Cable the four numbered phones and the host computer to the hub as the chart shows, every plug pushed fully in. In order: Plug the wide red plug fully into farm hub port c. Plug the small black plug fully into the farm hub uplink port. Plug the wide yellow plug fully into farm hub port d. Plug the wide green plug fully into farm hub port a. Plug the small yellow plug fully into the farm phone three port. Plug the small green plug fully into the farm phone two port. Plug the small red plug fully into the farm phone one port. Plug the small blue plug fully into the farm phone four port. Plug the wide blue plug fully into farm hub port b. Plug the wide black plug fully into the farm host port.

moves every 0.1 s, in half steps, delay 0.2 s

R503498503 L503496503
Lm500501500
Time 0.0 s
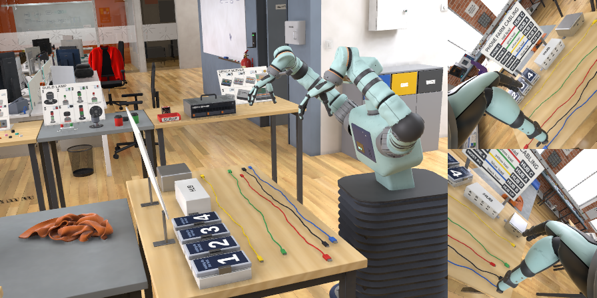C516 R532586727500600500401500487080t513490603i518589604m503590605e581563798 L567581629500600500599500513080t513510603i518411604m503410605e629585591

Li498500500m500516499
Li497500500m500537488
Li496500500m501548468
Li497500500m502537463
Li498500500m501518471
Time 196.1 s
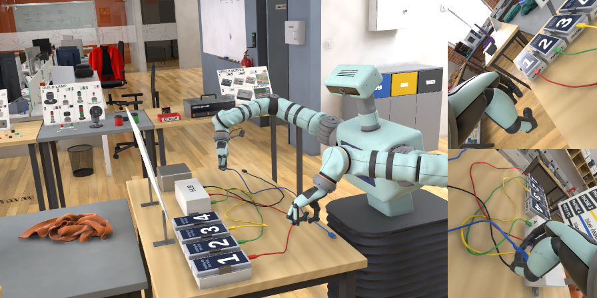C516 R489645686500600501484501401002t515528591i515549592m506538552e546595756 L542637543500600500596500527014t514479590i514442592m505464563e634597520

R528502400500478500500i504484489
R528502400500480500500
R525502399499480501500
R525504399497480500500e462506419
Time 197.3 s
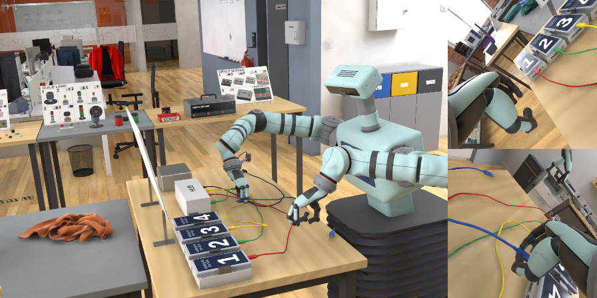C516 R503653621500600501531501405002t513528591i515549592m506538552e524602708 L542638542500600500596500527014t514479590i514442592m505464563e634597520

R493518501
hold
hold
R501496504
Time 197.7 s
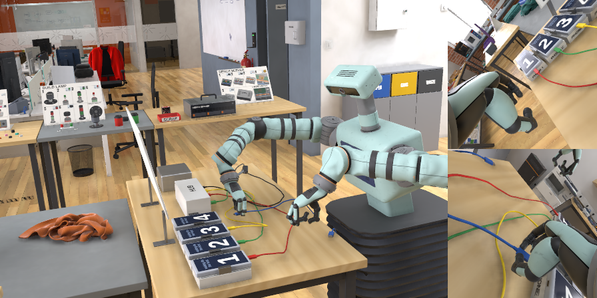C516 R501662618500600500532500405002t513528591i515549592m506538552e523607704 L542638543500600500596500527014t514479590i514442592m505464563e634597520

hold
hold
R501496504
hold
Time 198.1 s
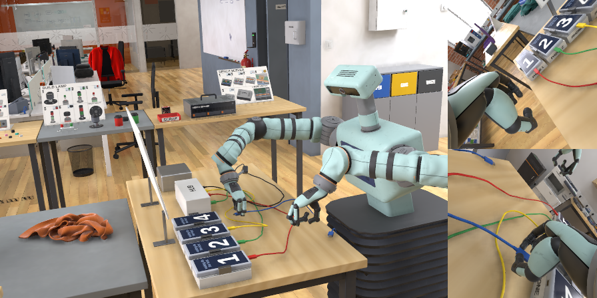C516 R501662619500600500532500405002t513528591i515549592m506538552e523607704 L542638542500600500596500527014t514479590i514442592m505464563e634597520

R501496504
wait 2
R503498503
R496498501499504499500
R482498498499510496500e499520487
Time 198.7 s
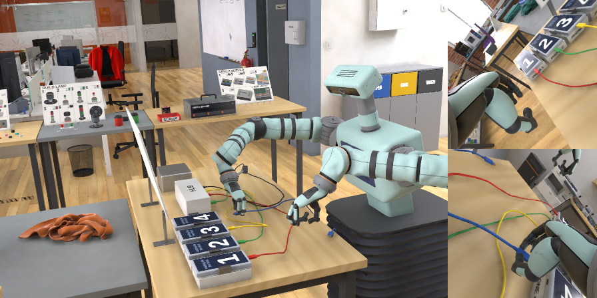C516 R500662619500600500532500405002t513528591i515549592m506538552e523607705 L542638542500600500596500527014t514479590i514442592m505464563e634597520

R471498494499512496500e498526480
R465498494499512496500e500526476
R468498494497510497500e500524476
R478498496499506499500e501520477
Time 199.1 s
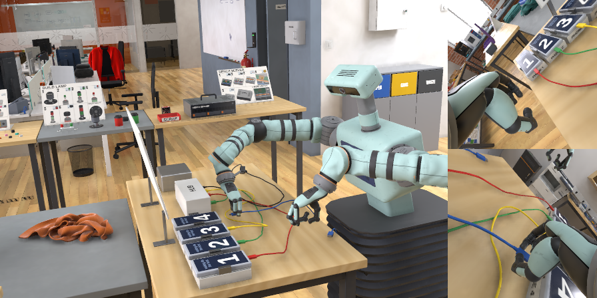C516 R497662618502600500526499404002t513528591i515549592m506538552e523610703 L542638542500600500596500527014t514479590i514442592m505464563e634597520

R489498499
R496496501
hold
hold
